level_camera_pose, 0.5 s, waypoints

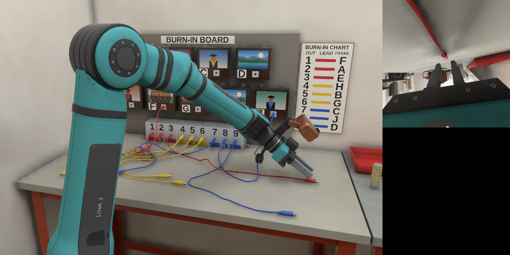R 358 441 919, 75 60 -28, 35 0 94, 24. Camera 1277, 0 30 95, 100 1 0
R590610480575560472535500594024

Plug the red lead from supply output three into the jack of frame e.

R589616480577557471535500594024
